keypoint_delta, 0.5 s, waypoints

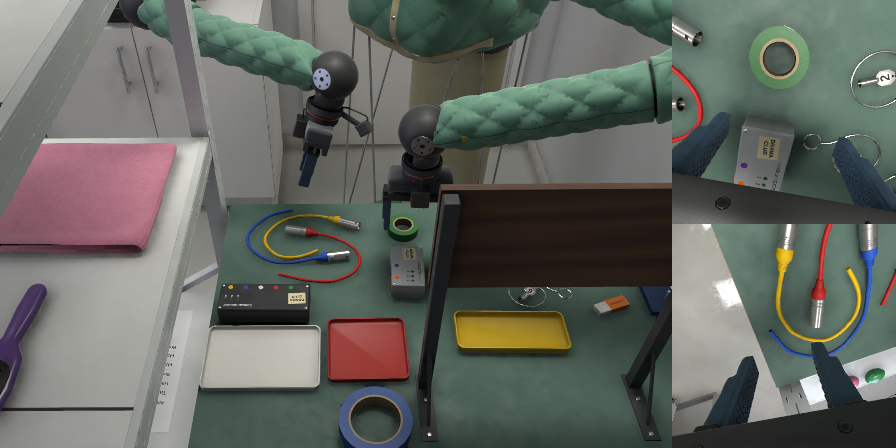R -70 820 998, -29 94 -18, 1 -18 -98, 50. L 139 844 878, 0 100 0, 100 0 -6, 96. Camera 924, -1 69 72, 100 1 0

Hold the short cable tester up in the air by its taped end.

R500500500 L490528481482501503517501499
